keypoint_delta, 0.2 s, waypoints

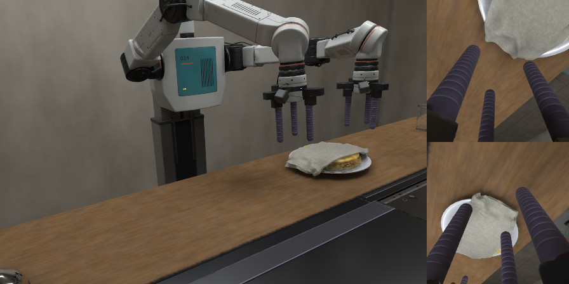R 203 241 808, 6 100 -5, -96 4 -29, 69. L 443 252 949, 0 100 -4, -97 1 23, 69. Camera 360, -1 29 96, 100 5 0

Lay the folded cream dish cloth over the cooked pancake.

R454487507501501506487499502 L503500539491499506504501502
